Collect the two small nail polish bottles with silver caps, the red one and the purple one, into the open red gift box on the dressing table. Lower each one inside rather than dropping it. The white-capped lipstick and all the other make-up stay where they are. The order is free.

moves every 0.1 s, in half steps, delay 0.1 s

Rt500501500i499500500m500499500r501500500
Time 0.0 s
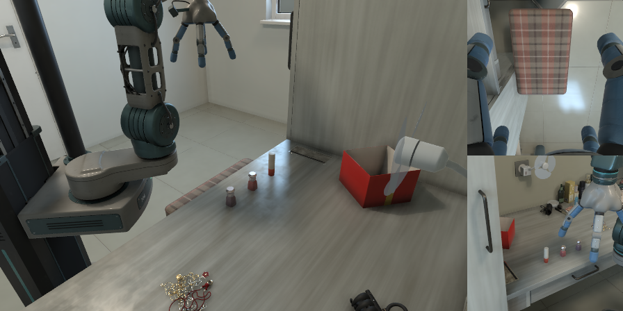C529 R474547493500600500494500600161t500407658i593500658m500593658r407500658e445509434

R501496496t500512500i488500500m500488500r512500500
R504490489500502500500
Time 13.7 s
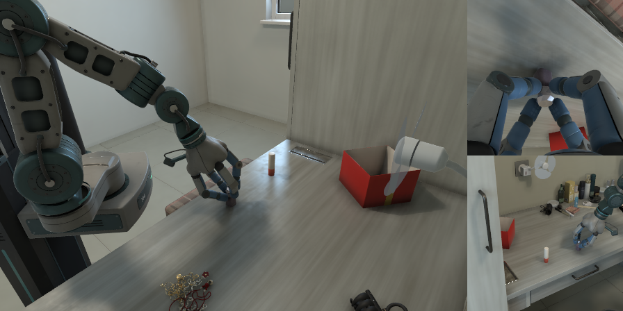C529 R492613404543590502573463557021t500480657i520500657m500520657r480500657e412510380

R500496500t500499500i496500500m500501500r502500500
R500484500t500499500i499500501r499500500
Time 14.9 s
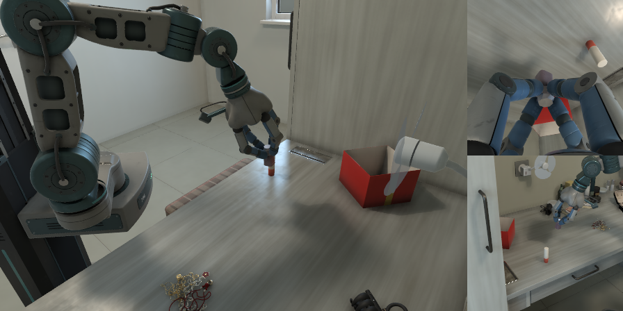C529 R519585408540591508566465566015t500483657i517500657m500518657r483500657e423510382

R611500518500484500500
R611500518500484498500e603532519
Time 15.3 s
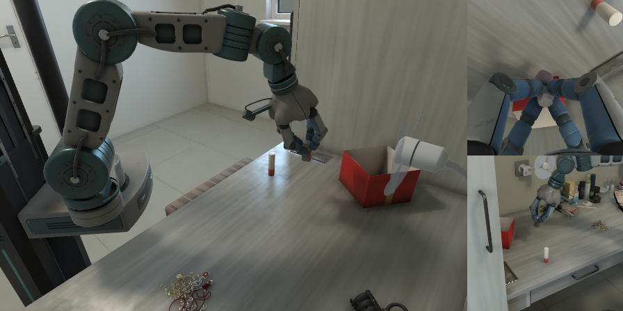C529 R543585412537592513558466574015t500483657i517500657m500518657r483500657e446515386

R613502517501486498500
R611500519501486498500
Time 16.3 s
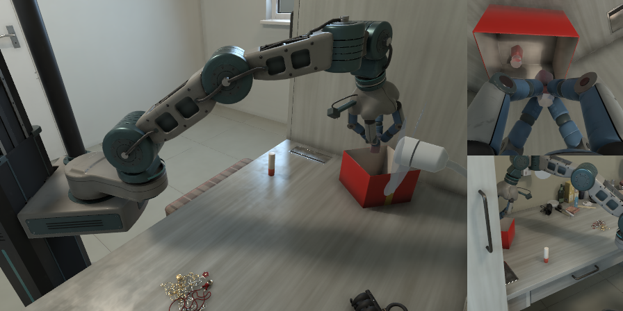C529 R587585418535591522544464582015t500483657i517500657m500518657r483500657e496538398

hold
hold
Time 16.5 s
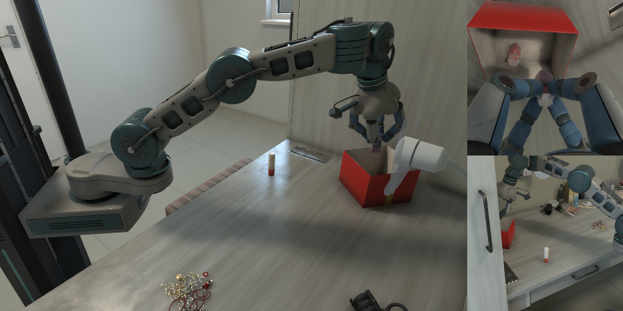C529 R587585419535591522544464582015t500483657i517500657m500517657r483500657e498539401

hold
hold
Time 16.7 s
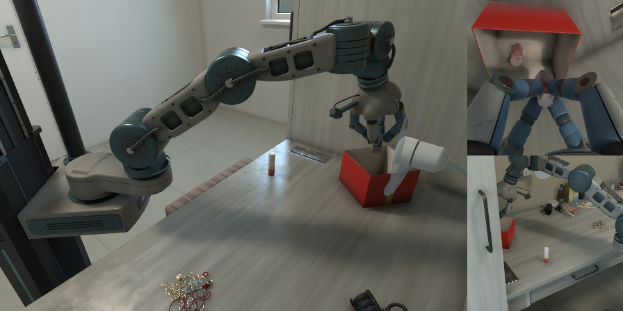C529 R587585418535591522544464582015t500483657i517500657m500517657r483500657e498539400

hold
hold
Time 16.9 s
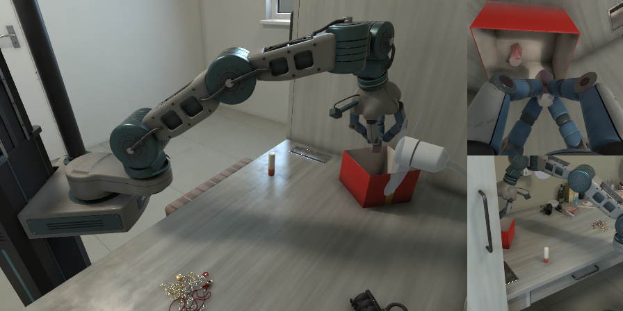C529 R587585419535591522544464582015t500483657i517500657m500517657r483500657e498539400

hold
R508516498
R514536499i491500496m501488494r512500494e511526485
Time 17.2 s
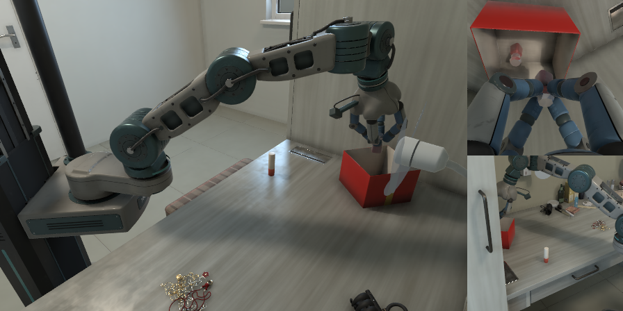C529 R588586419535591522544464582015t500483657i517500657m500517657r483500657e498539400

R522562499e512540481
R526580498e515552484
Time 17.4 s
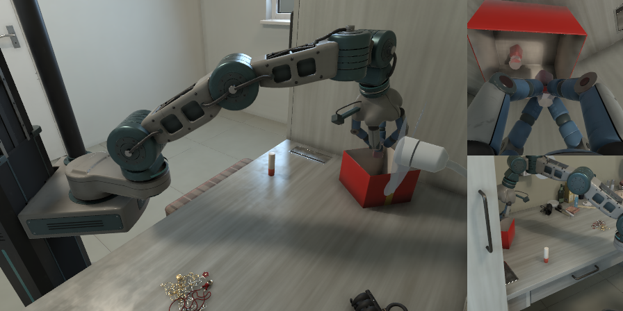C529 R589589419535591522544464582015t500483657i517500657m500517657r483500657e499542399

R523586501500500500500
R515580501m501488494
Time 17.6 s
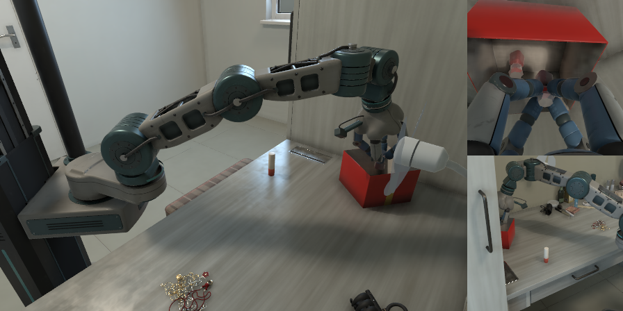C529 R592600418534591522544464582015t500483657i517500657m500517657r483500657e501548397

R506556499m501488494
R502536500m501488494
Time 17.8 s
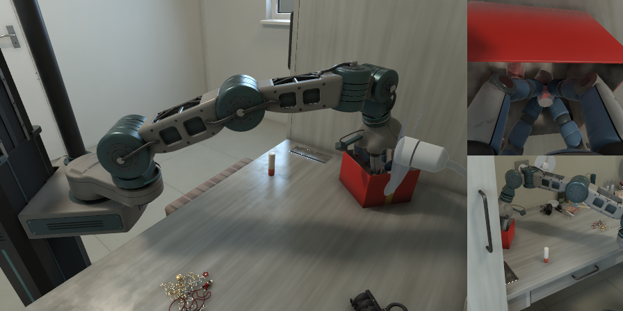C529 R593608418534591522544464582015t500483657i517500657m500517657r483500657e501552397

R500518500m501488494
R500508500t500506498i493500497m501491496r509500496
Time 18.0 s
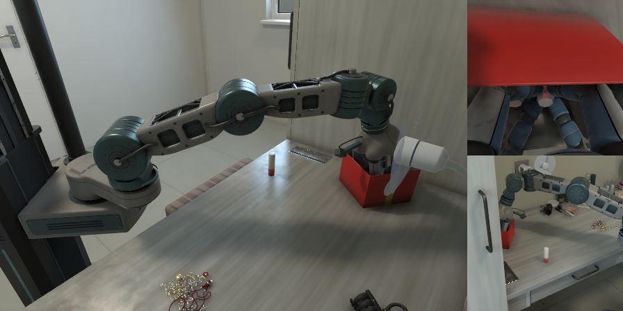C529 R593611418534591522544464582015t500483657i517500657m500517657r483500657e501554396

Rt500502499i498500499m500497499r503500499
Rt500499500i501500500m500501500r499500500
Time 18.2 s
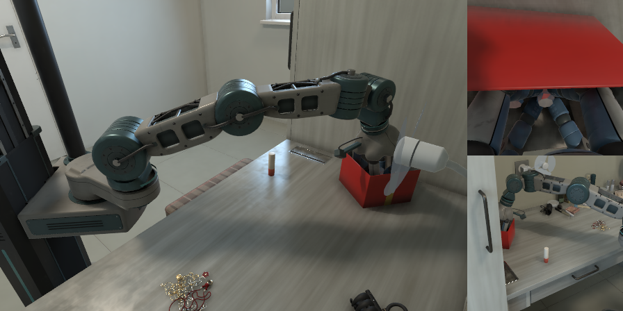C529 R593611418535591522544464582016t500483657i517500657m500518657r483500657e501554396

Rt500497500i503500500m500503500r497500500
Rt500495500i505500500m500504500r496500500
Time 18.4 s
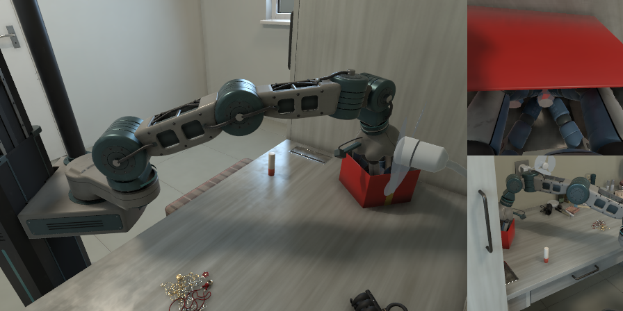C529 R593611418535591522544464582017t500483657i518500657m500519657r482500658e501554396

Rt500496500i504500500
hold
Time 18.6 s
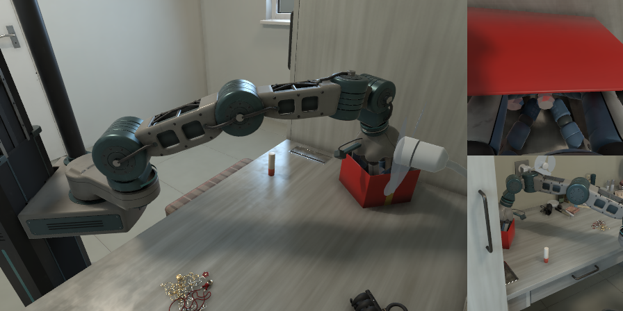C529 R593612418535591522544464582023t500479657i521500657m500521657r479500657e501555396

hold
hold
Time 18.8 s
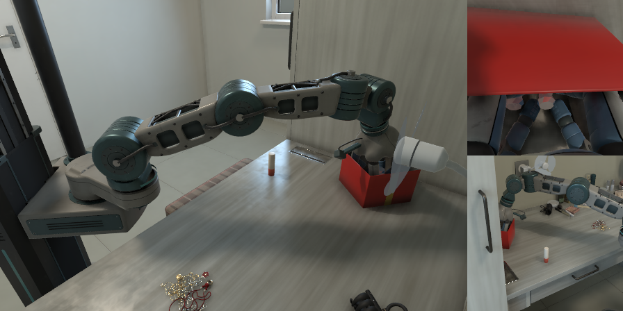C529 R593612418535591522544464582026t500478657i522500657m500523658r478500658e501555396

hold
R500484500
R500464500
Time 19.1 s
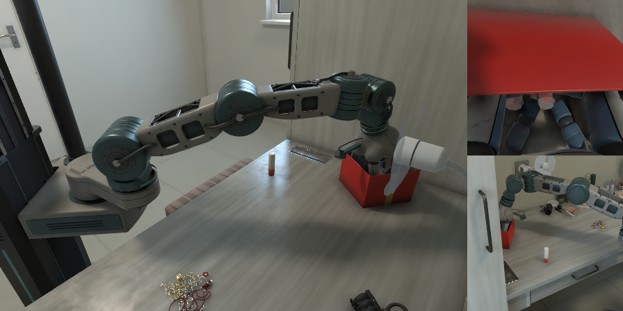C529 R593612418535591522544464582026t500478657i522500657m500523658r478500658e501555396

R494438499
R485420499t500494500i505500500m500505500r494500500
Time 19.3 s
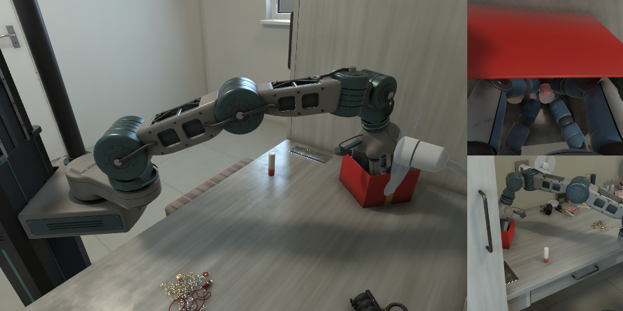C529 R593608418535591522544464582026t500478657i522500657m500523658r478500658e501553396

R469410499t500483500i517500500m500517500r483500500
R453410501t500484500
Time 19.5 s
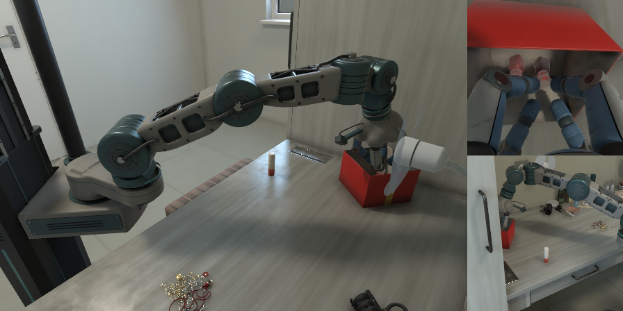C529 R592600418535591522544464582028t500477657i523500657m500524658r477500658e500548397

R444414499r488500500
R443426501i505500500
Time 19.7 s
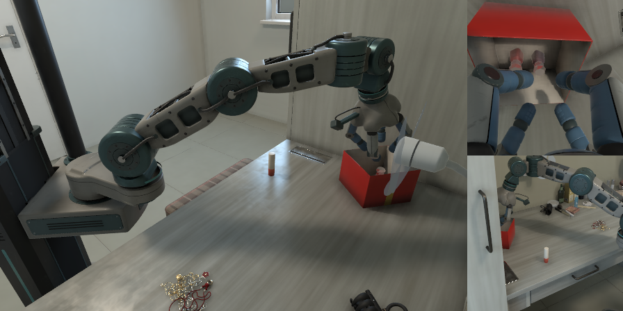C529 R587590418535591521544464582052t500464657i535500657m500535658r465500658e497542396

R453446501
R467464499
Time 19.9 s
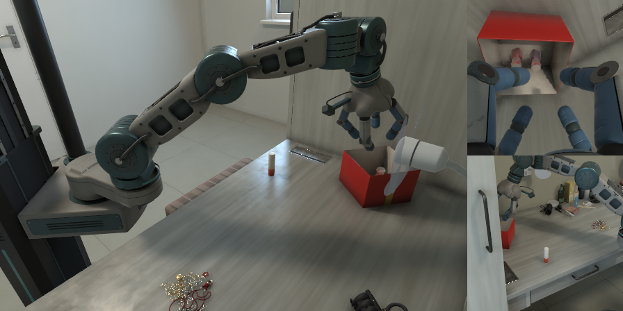C529 R582581418535591521544464582059t500461657i539500657m500539658r461500658e492536395

R484484502
hold
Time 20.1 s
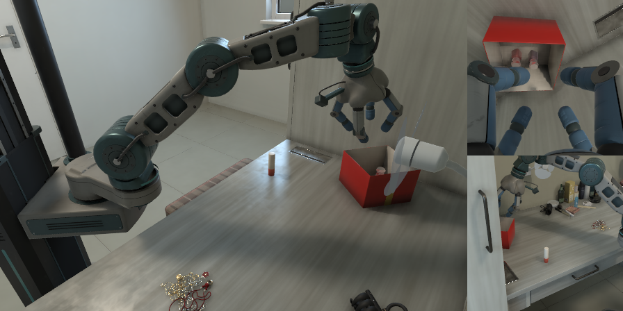C529 R578577418535591521544464582060t500461657i539500657m500540658r460500658e489533395

hold
hold
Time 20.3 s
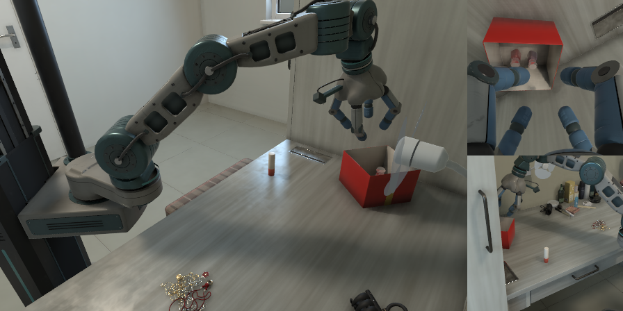C529 R577576418535591522544464582060t500461657i539500657m500540658r460500658e489532395

hold
hold
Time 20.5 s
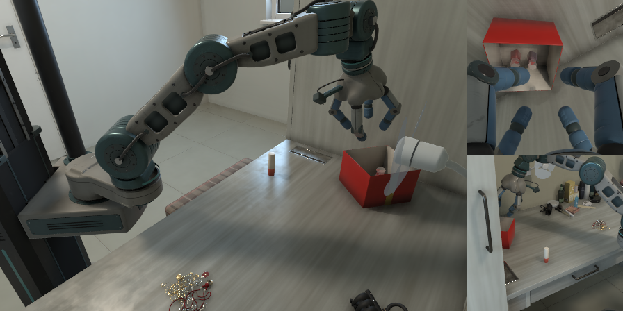C529 R577576418535591522544464582060t500461657i539500657m500540658r460500658e489532395

hold
hold
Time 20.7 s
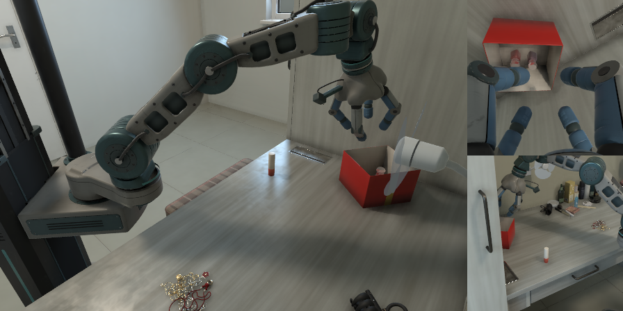C529 R577577418535591522544464582060t500461657i539500657m500540658r460500658e489532395

hold
hold
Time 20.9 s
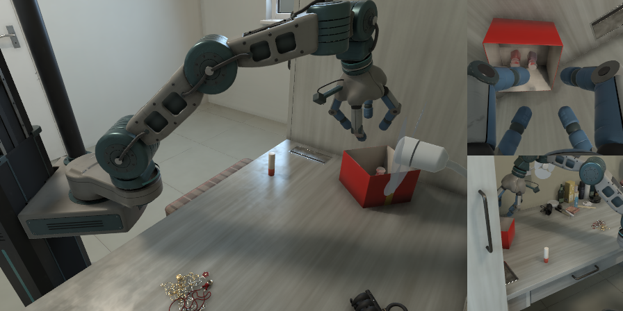C529 R577577418535591522544464582060t500461657i539500657m500540658r460500658e489532395

hold
hold
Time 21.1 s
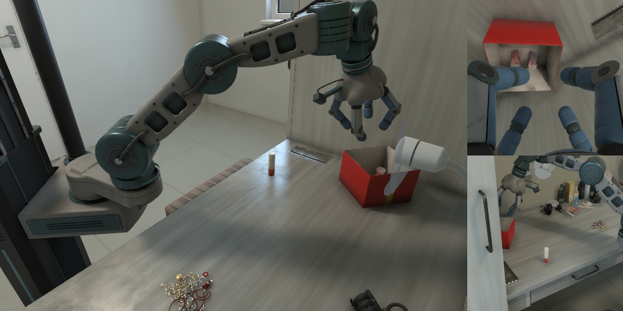C529 R577577418535591522544464582060t500461657i539500657m500540658r460500658e489532395

done
